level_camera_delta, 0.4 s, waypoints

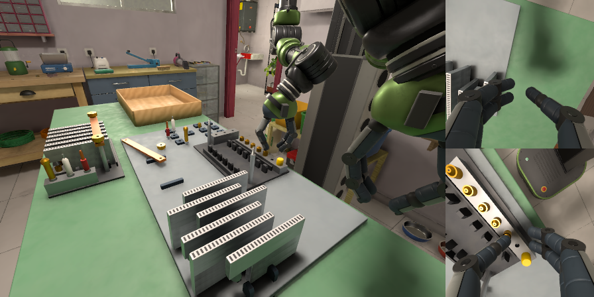R 156 275 538, 0 100 0, 100 0 4, 25, tips 0 -22 147, 12 20 147, -12 21 147. L 205 170 201, 0 100 0, 66 0 -75, 16, tips 0 17 145, 12 -16 146, -12 -16 146. Base. Camera 348, 1 47 88, 100 -2 0

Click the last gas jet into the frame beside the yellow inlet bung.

R391495612500492500501t500500499i500500500m500500500 L500500500500500500501t500500500i500500500m500500500 B500500500
